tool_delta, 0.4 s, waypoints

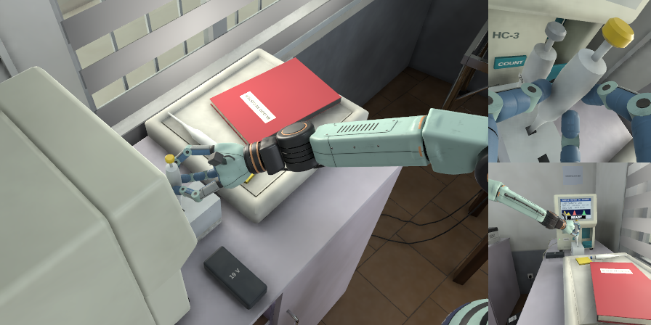R -130 712 526, -93 36 -2, -2 0 100, 27, tips 0 -27 147, 16 11 145, -15 10 145. Camera 911, 0 78 62, 100 0 0

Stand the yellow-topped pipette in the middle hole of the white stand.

R470500512500500500484t500516493i499489497m500490497
